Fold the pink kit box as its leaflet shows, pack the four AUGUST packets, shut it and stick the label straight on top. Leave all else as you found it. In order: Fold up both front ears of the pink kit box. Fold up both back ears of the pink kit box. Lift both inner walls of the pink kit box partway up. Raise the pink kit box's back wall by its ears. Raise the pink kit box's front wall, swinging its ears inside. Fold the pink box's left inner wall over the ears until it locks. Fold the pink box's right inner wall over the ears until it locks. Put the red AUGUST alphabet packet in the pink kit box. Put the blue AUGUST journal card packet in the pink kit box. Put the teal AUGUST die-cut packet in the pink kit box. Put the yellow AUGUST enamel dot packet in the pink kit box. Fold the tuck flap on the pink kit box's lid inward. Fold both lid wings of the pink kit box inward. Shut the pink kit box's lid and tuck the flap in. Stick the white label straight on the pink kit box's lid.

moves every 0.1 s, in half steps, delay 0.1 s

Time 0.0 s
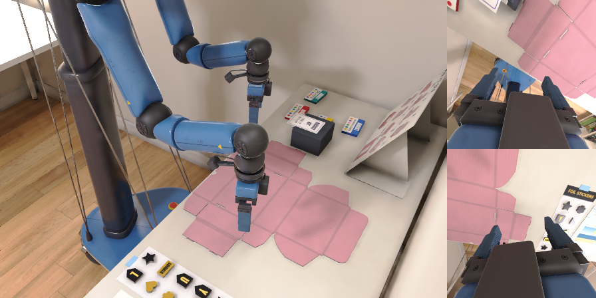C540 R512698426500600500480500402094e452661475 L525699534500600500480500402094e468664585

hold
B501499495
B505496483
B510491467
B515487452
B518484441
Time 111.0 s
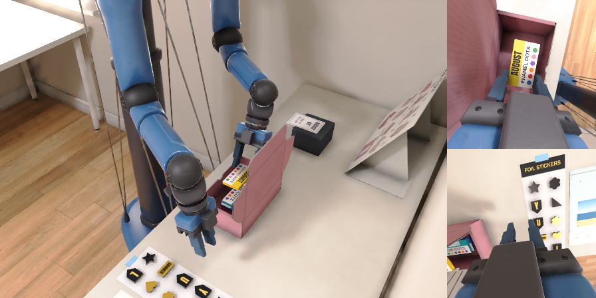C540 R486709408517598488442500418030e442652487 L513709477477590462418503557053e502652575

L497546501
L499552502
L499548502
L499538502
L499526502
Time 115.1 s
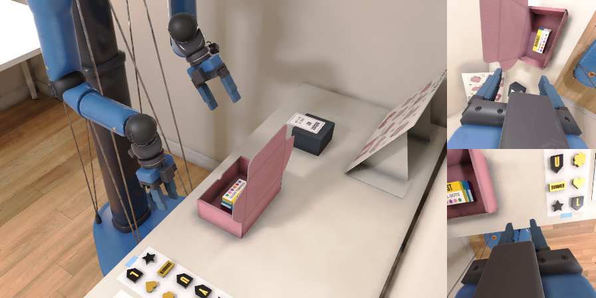C540 R458709445521597485444500417036e389652508 L498662493547582468432557546080e467654582

B487487495
B494494498
hold
hold
hold
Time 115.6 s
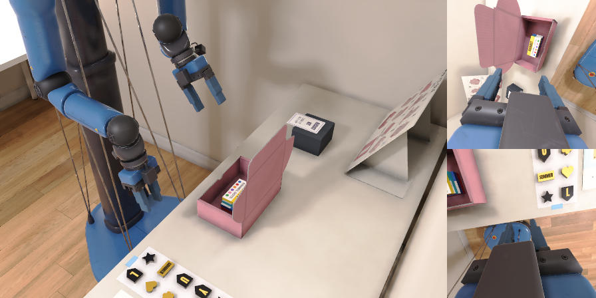C540 R450709444521597485443500418036e379652508 L490662492547582467432557546080e459654580

hold
hold
hold
R498498499
Re500512500 L502498501e500512492
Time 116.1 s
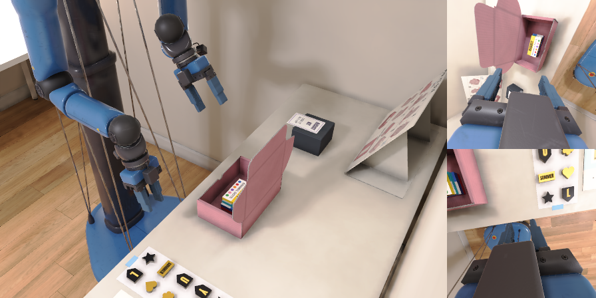C540 R450709444521597485443500418036e380652508 L490662492547582467432557546080e459654580

Re500524500 Le501524484
R502498501e500530500 Le502530480
Re501532498 Le501530477
Re503532499 Le501530477
R498500499e503528499 L498500499e502526482
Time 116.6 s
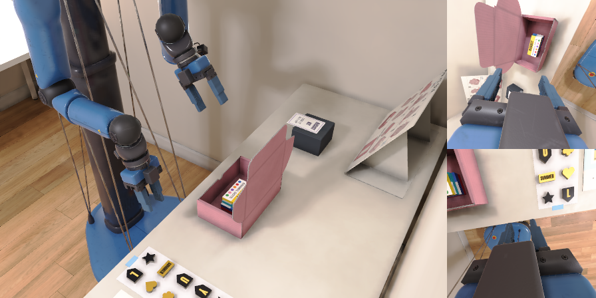C540 R450709444521597485443500418036e380658508 L491662492547582467432557546080e459659576

R500502500e503518499 Le502516488
Re501508498
hold
hold
hold
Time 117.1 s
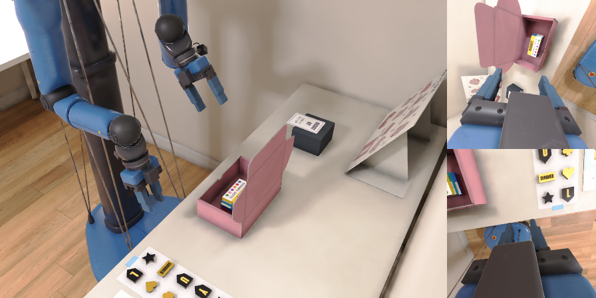C540 R450709444521597485443500418036e380663508 L491662492547582467432557546080e459663573

R516500501 L514504490
R539500504 L532506477
R568500504 L557510459
R592500506 L577516447
R607500506 L585516443501502498500
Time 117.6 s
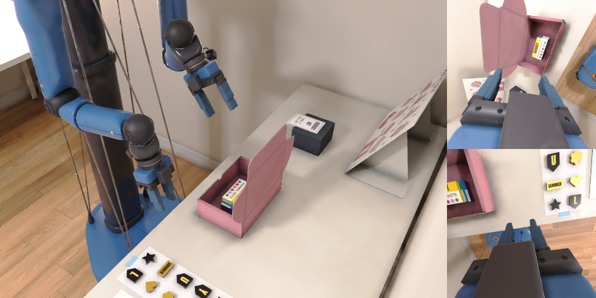C540 R461709445521597485443499418036e384663503 L500663485547582467432557546080e461663569

R609498507 L582514444
R605498508501502498500 L562510456
R598498510 L540506473
R575498509 L519502487
R549496505
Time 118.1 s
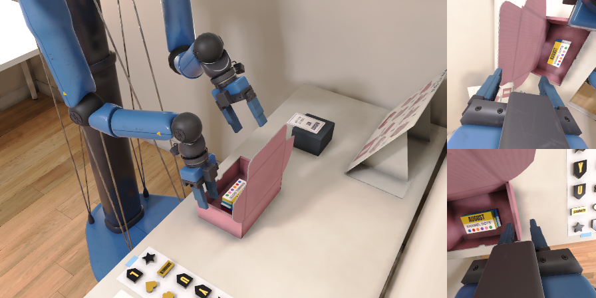C540 R490709447521597485442500418036e404662491 L517667473547582467433557547080e467660558

R522498503
hold
hold
L500500500
hold
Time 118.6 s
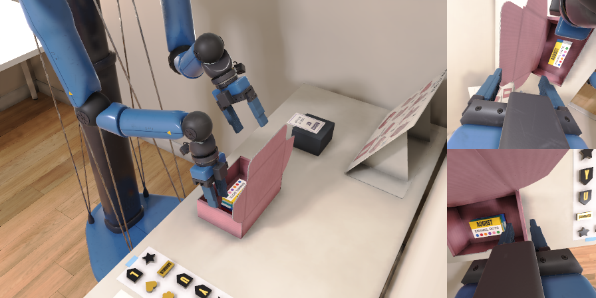C540 R494709447521597485442500418036e409661489 L517667473547582467433558547080e467660557

hold
R502500501
L502500501
hold
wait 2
R501514498 L514500490
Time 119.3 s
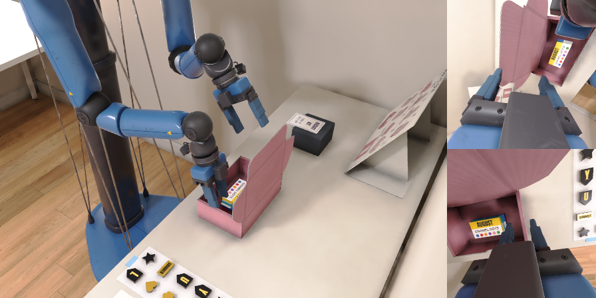C540 R494709447521597485442500418036e409661489 L517667473547582467433557547080e467660557

R501530498 L530504478
R501550498 L542516471
R501564498 L546526468
R500568500 L537538474
R499562502 L524544484498500499500
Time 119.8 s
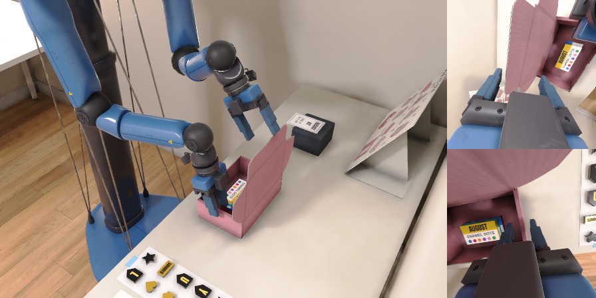C540 R494720447521597485442500418036e409661489 L525670467547582467433557547080e471658552

R499546502 L513538493
R497530501 L505524497
R498514499 L501512498
L501504498
hold
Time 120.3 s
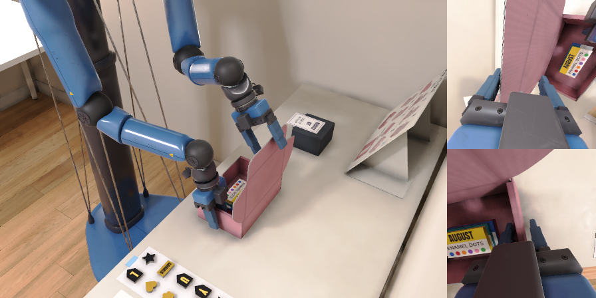C540 R494731447521597485442500418036e410661489 L529679465547582467433558547080e471658553

R502498501500500500464 L500498500500500500460
L499498502500500500460
L499498502500500500460
hold
L500500500500500500460
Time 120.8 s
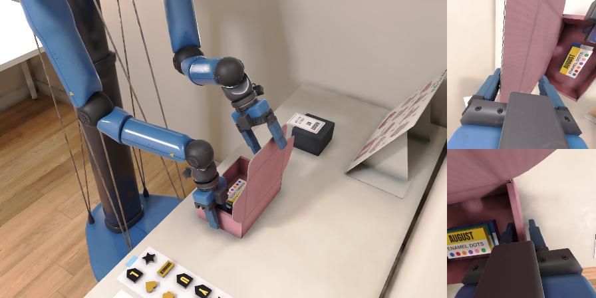C540 R494731447521597485442500418025e410661489 L529679465547582467433558547076e471658553

L500502500500500500460
L500502500500500500460
L500500500500500500460
hold
hold
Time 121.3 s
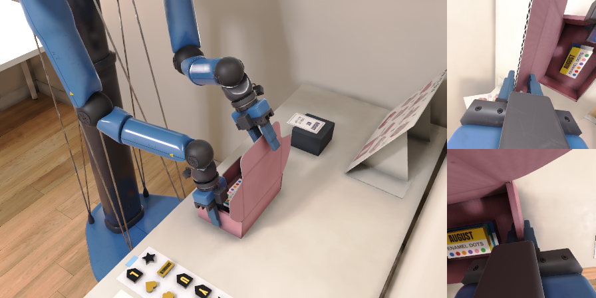C540 R494731447521597485442500418013e410661489 L529679465547582467433558547024e471658553

hold
hold
L500496500
L497498501495500494500
L494502505493500489500
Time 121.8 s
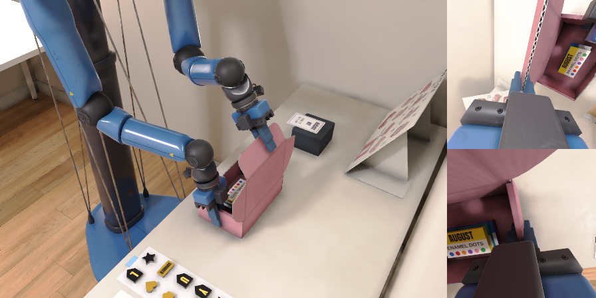C540 R495731447522596485442500419013e410661489 L529679465547582468433557548007e472658553

L494502505487500481500
L497500503482500476500
L497500501480500471500
L500500500479500468500
L499502502477498468500
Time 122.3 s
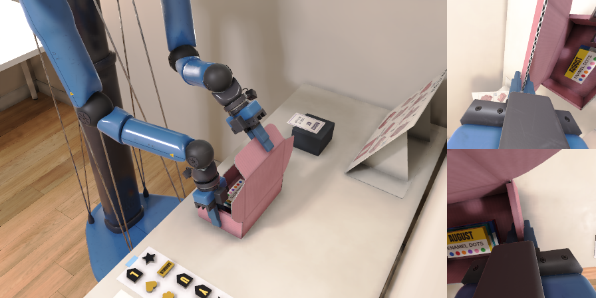C540 R494731447521597485442500419013e410661489 L528680465559569458444573540007e466661562

L499502502477498466500
L499502502477500466500
L500502500479500468500
L500502500479498468500
L502502501479498468500
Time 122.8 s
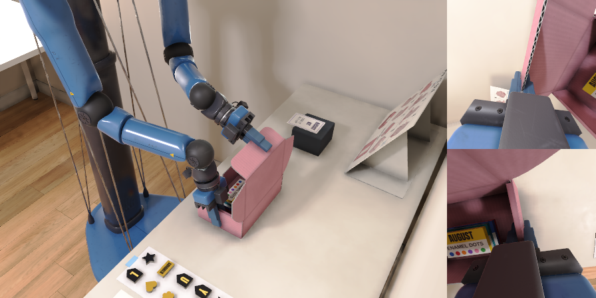C540 R494731447521597485442500418013e410661489 L528680466576538447469593522007e461663574

L501502503479500468500
L499502502479500468500
L502502501479498468500
L502502501479498468500
L504502501479498468500
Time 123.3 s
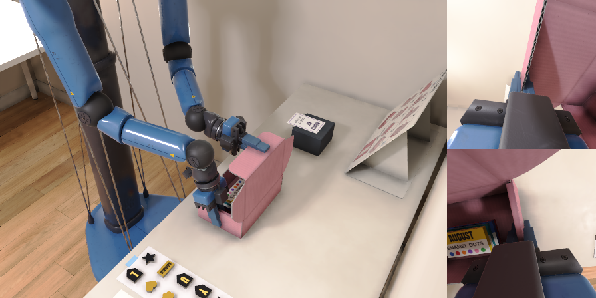C540 R494731447521597485442500418013e411661489 L527681466582502442498600501007e460664576

L504502501479498468500
L504502501479498468500
L504502501479498468500
L504502501480498471500
L504502501481498473500
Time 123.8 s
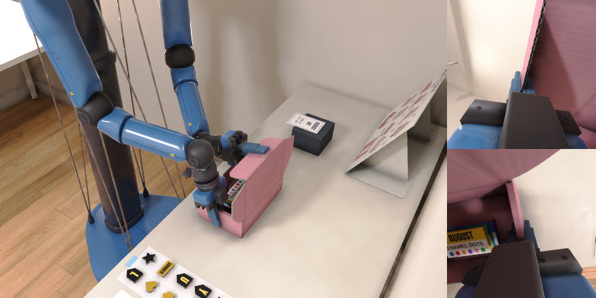C540 R494731447521597485442500418013e411661489 L527682466576466445528594481007e464662564

L504500501487498481500
hold
hold
hold
L501498503507496511524
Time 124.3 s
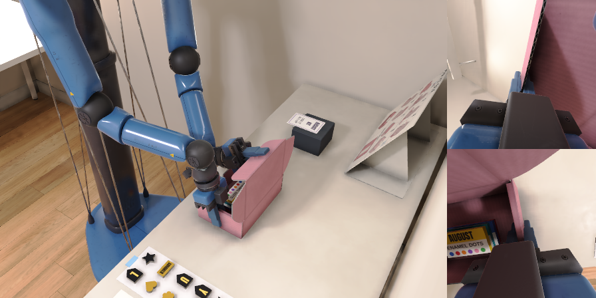C540 R494731447521597485442500418013e410661489 L528683465571452449540587472007e468659553

L501496503516496522538
L498496506521498532500
L495496509524498537500
L481492513521500532500
R500500500500500500519 L468492521516502524500
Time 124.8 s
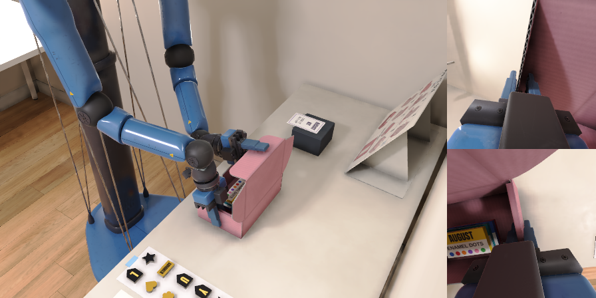C540 R494731447521597485442500418013e410661489 L527682466580477445519597487031e462663569

L459492537519500527500
R500498500500500500531 L455490549523500534500
R500480500 L473496559524504539500
R500454500 L500504567524508539500
R501440498500496500500 L518506571522510536500
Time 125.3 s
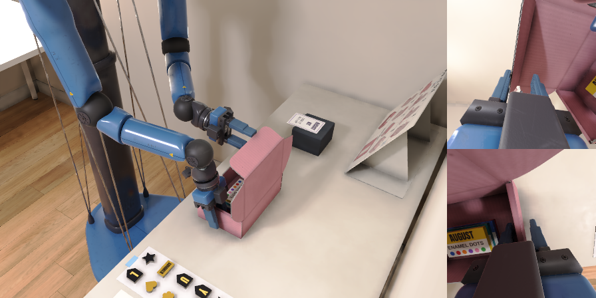C540 R494729447521597485442500418043e410661489 L518680477581513442489599507045e458663590

R498434493499488497500 L529508568519510533500
R495432488499482496500 L535510563518510531500
R493440481499474496500 L538510560515510532500
R489460469498460493500 L537512556515510534500
R486478464497448491500 L536514553516510534500
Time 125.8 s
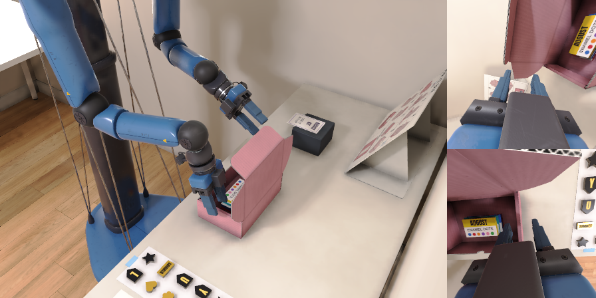C540 R493712444526596488454501411044e408662489 L526682496565547441460588526045e448661600

R484482457495438488500 L538522545516514543500
R482480450496424486500 L549532532514518557500
R481480446497416484500 L555540517513520567500
R488482446498414485500 L560542504513522573500
R503482449503418484500 L557540493513520573500
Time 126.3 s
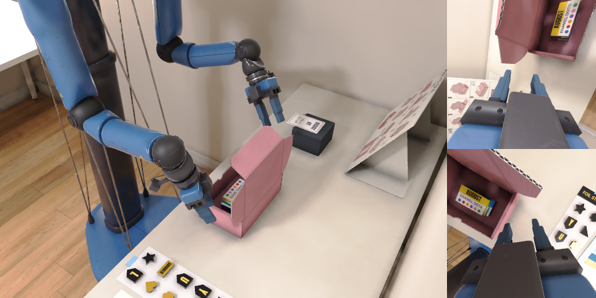C540 R488706432540592506516500401044e407661483 L539690506527577442431557544045e458664582

R528482458509426486500 L550532482513512565500
R542480465512432489500 L541528475512508554500
R542480473514442490500 L531522474512504543500
R536482478513454492500 L525516474511502533500
R521490488508472496500 L512508483507502519500
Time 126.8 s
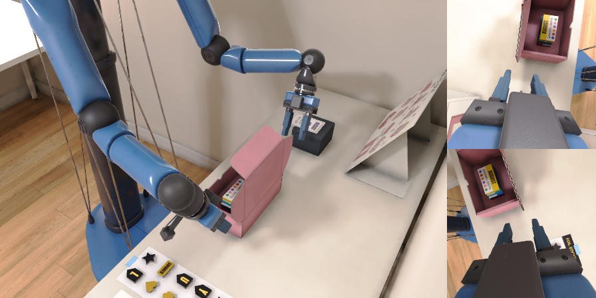C540 R495701421536584541574501433044e423648459 L552698501474583451418508557045e495655564

L504502495
hold
hold
R499498502 L497500501
hold
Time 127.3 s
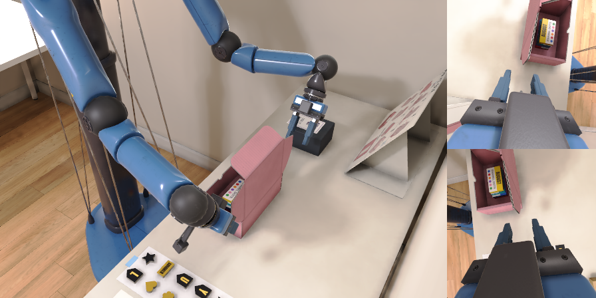C540 R498700420532582548582501443044e428642452 L553699499466582454418499558045e501651561

hold
L501502498
R500500500
L498498499
hold
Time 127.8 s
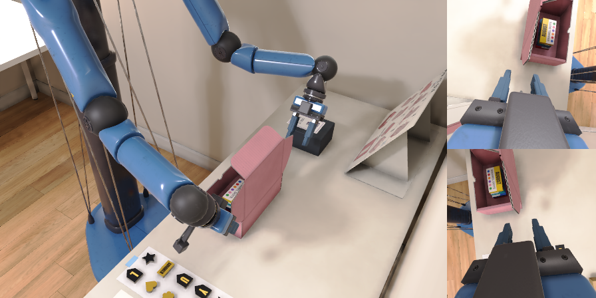C540 R498700419532582548582502443044e428642452 L554700499466582454418499558045e501651561

hold
R504500508 L495502494
R510502516499500497500 L490504486
R516506528497500495500 L482506478499500497500
R520508538 L475506471497500495500
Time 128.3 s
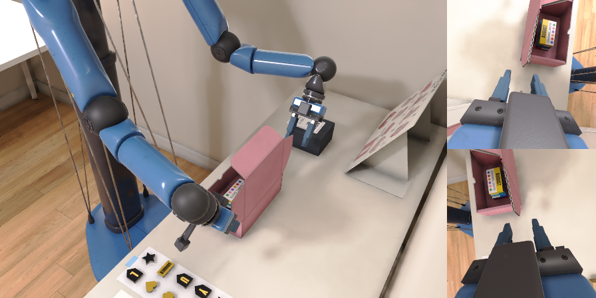C540 R499700421533582547582501443044e428642454 L552700497466582454418499558045e500651560

R521508540497500497500 L472508468497500495500
R520506538497500495500 L473508466497500497500
R516506530 L479506474497500497500
R511504518499500497500 L486502483
R507502511 L494502492
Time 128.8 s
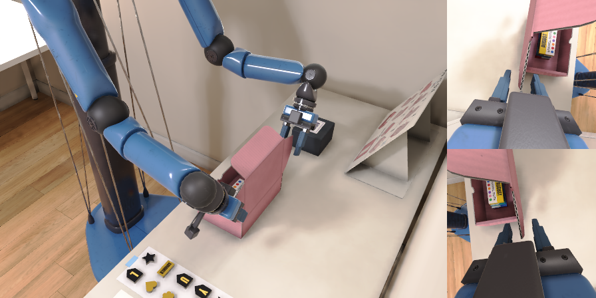C540 R505702431535582546582497443044e428647460 L546702489469582452418504558045e495653559

hold
hold
R498498499500500500460 L500498500500500500460
R498498499500500500460 L500498500500500500460
R498500499500500500460 L498500499500500500460
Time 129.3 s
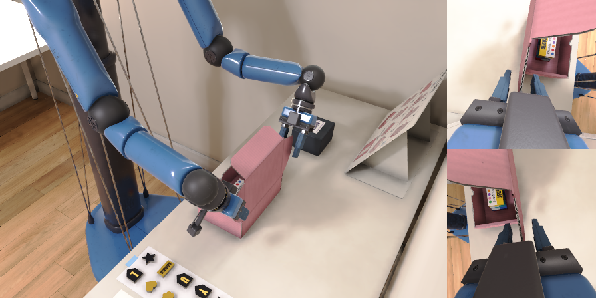C540 R505702432536582545582496443044e428647461 L545702488470582452418504558044e495653559

L498500499500500500462
R500500500500500500470
hold
hold
hold
R500500500500502500500 L499498502500498500500
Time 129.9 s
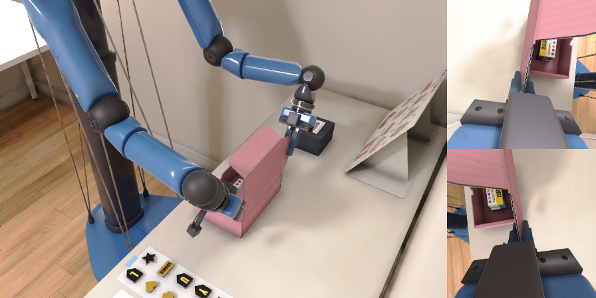C540 R505702432536582545582496443006e428647461 L545703488470582452418504558007e495653559

R499500502500508500500 L499498502498492499500
R497500503500516500500 L497498503498484499500
R492500506501526498500 L492498504497474501500
R491500508501534498500 L490500505497468501500
R491500508503536499500 L488500505497464501500
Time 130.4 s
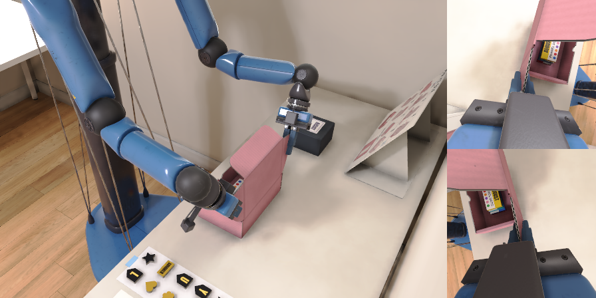C540 R505702433543581539572496431006e424650465 L544703489477582447411504545007e490656562

R493500508502536501500 L488500505499462502500
R493500508502538501500 L491500503499462502500
R495500511501538498500 L491500501497462501500
R495500509501538498500 L489500501498462499500
R495500509501538498500 L489500501498464499500
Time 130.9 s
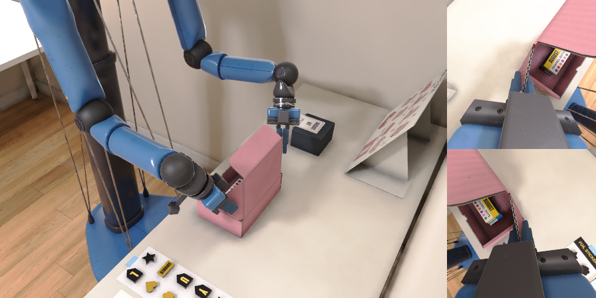C540 R503703435555580523544496410006e414658475 L541703489497581441401504511007e478661568

R496500511502536501500 L489500501497464501500
R496500511502536501500 L490500499499462502500
R499500510503538499500 L489500496499462502500
R499500510501538498500 L489500496498464499500
R500500513501536498500 L489500496498464499500
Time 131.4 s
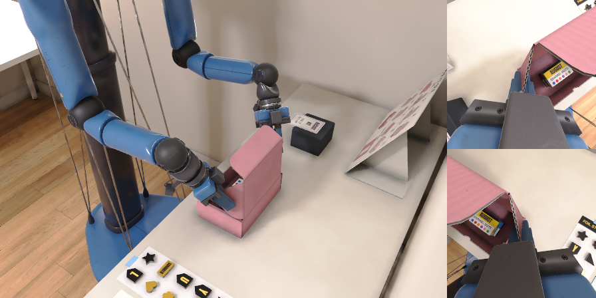C540 R502703438560580504509497400006e406661485 L538703489517580443403503475007e468663574

R500500513502536501500 L490500497497464501500
R500500513502536501500 L490500497497464501500
R501502511501536498500 L489500495498464499500
R500502513498534493500 L489502496494464494500
R498504514495534488500 L486504498490466491500
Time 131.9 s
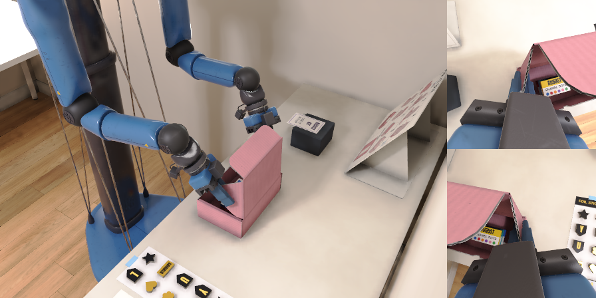C540 R502703440559579483475498403006e400663492 L535703488536579450418502444007e462664577

R496504513496534486500 L486504498488468490500
R498506514496532486500 L486506498488468490500
R498508514495530482500 L486510498485470487500
R494512513492528479500 L487512500482472484500
R492514512489522476500 L487514502479478481500
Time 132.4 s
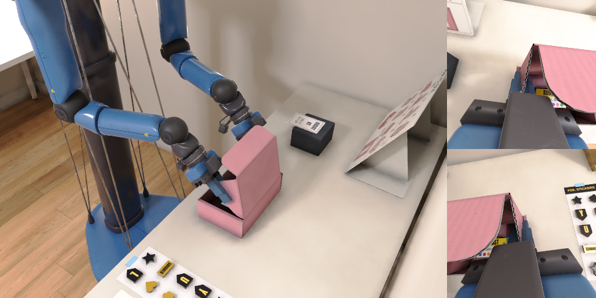C540 R501704444562567460446499416006e392664497 L532704488559567455439501421007e458664583

R490516512487516473500 L486516504479484479500
R491518510486510472500 L487518507480490477500
R491518508484506472500 L489520507481494475500
R492518506484504476500 L492518506482496478500
R494516505487502481500 L494516505485498481500
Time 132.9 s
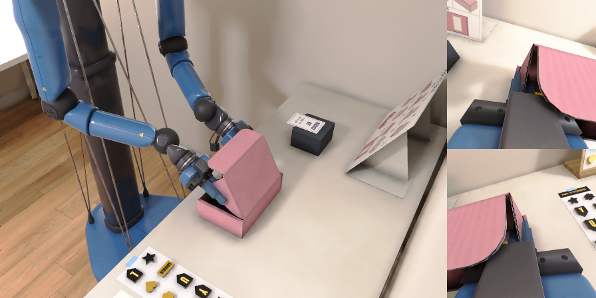C540 R499708447572543445438504422006e383663500 L528708489576543451447497415007e456663589

R495514503488500484500 L497514503488500484500
R496514501488500484500 L497514503488500484500
R497514501488502484500 L497514503488498484500
R497514501490502484500 L499514504488498484500
R497512501490500486500 L499514502490500486500
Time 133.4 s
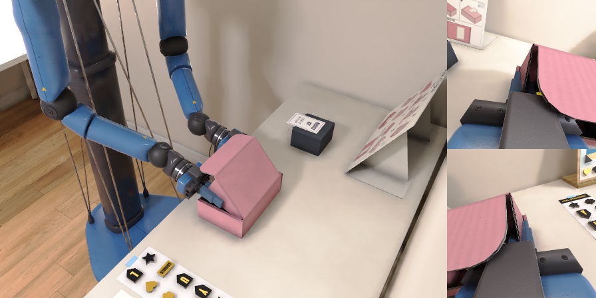C540 R498712448577523441438505421006e382663500 L527712490582522447447496415007e456663589

R500508500492500491500 L499508502494500492500
L500504500
R503500499
hold
L503502499500500500517
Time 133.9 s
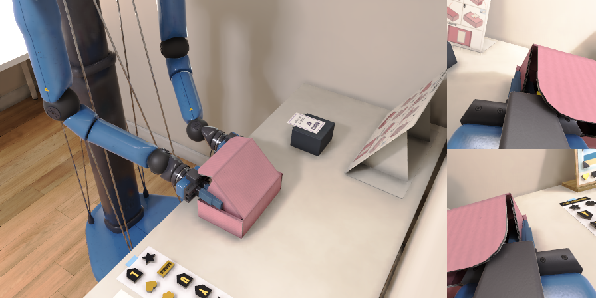C540 R497713448579515440439505421006e384663499 L527713490583515447447495416007e457663587

hold
hold
hold
L502498501
L494496506
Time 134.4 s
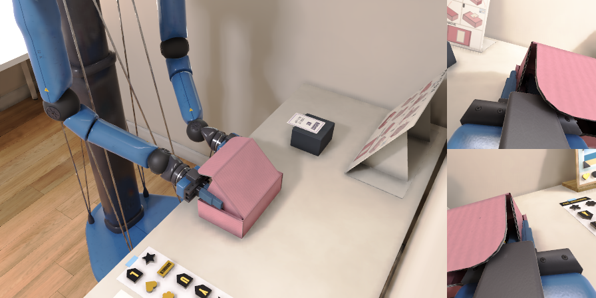C540 R497713448579515440439505421006e384664499 L527714490583515446446495416024e457664587

L486496512
L468494521
L451490531
L442488537
L443488541
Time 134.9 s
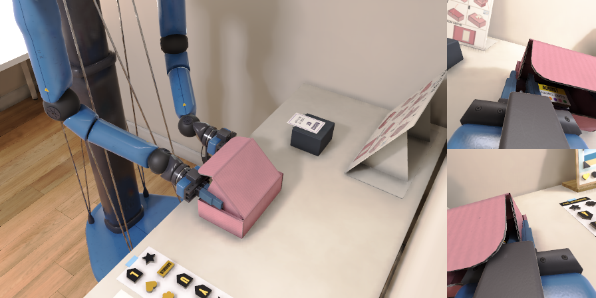C540 R497713448579516440439505421006e384664499 L518712496583515447447495416024e456663594

L471490547500500500500
L503492549
L520492536507502504500
L522492517518506510500
L522490509524506512500
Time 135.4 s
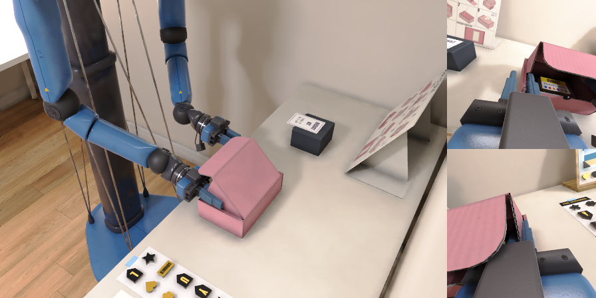C540 R498713448579516440439505421006e384664500 L515709507582520446446497416024e455660607

L522488509527508515500
L524488512529510515500
L524488510529510513500
L523488507529510513500
L523488507529510513500
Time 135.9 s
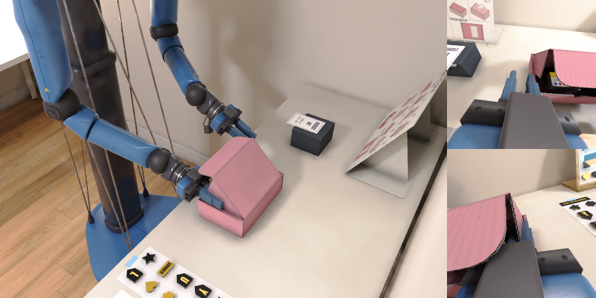C540 R498713448578516440439505421006e384664499 L522706509573544448438511422024e446658610

L523488507529512513477
L525488500534518513500
L527488494540524513500
L530486484543532511500
L531486476546538508500
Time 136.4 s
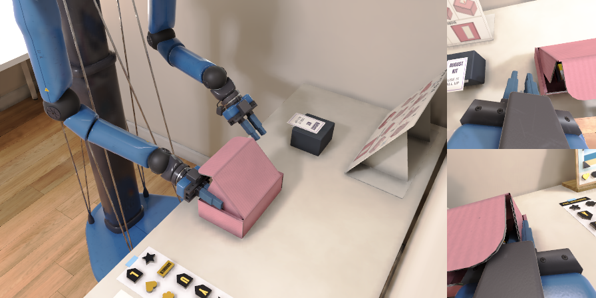C540 R497713448578516440439505421006e384664499 L529703510559567456425526439011e445660601

L531486474546542506500
L533484475548544507500
L533486468546544508500
L530492459544544507500
L525500447539548508500
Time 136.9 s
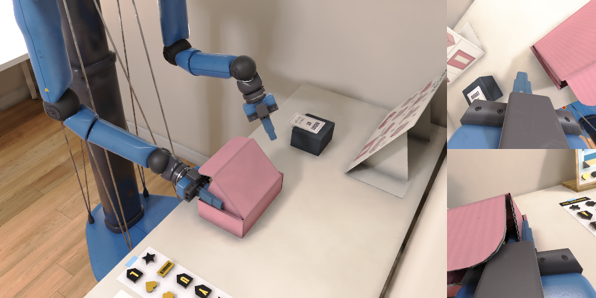C540 R497713448578516440439505421006e384664499 L538699501538587469408537488000e460664580

L519508433535550509500
L514514423532550510500
L507520416529550509500
L495524415522542509500
L483530415517532507500
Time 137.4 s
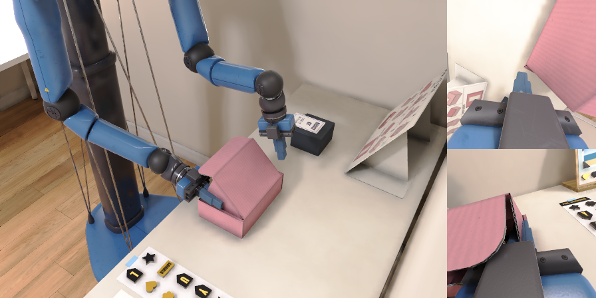C540 R498713448578516440439505421006e384663500 L541703481520597485412525541000e480657555

L471536418511522505500
L461540423507512504500
L461536436503506503500
L471526453501504503500
L483516474501502503500
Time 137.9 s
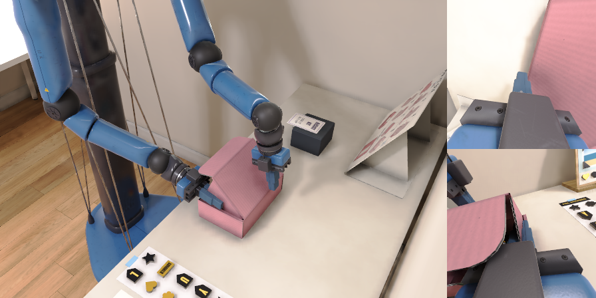C540 R497713448578516440439505421006e384664499 L533712461514599491419516556000e485648537

L493506489
hold
hold
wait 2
L501500503
L501498503
